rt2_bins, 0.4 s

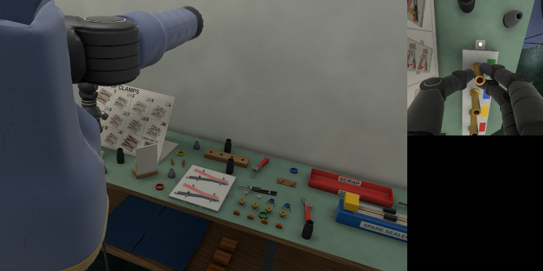R 656 -78 72, -6 4 -100, -86 51 8, 4, tips 0 -13 177, 15 16 178, -15 11 178. Base. Camera -673 -316 863, 85 -16 -49, -16 -99 6

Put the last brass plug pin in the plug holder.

0 128 128 128 128 128 128 235 128 126 128 128 131 128 128 132 128 128 128 128
